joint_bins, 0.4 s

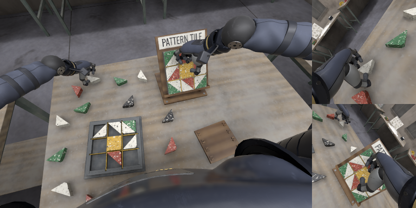R joints 88 72 -95 129 66 -53 34, 460 -220 192, 0 0 -100, 87 50 0, 24, tips 16 20 106, 17 74 107, 6 44 74, -10 40 66, -22 39 60. L joints 68 40 -90 77 64 -37 19, 645 190 29, 0 0 -100, -89 45 0, 23, tips 17 -20 106, 16 -74 108, 6 -43 74, -10 -40 66, -21 -39 60. Torso joints 778. Base. Camera 113 -16 611, 47 -12 -88, -24 -97 0

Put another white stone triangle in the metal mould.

128 128 128 128 128 128 128 63 128 128 128 128 128 128 128 128 128 128 128 128 128 128 128 123 125 128 122 127 133 126 49 128 124 126 128 131 127 128 128 127 128 128 127 128 127 127 128 128 128 128
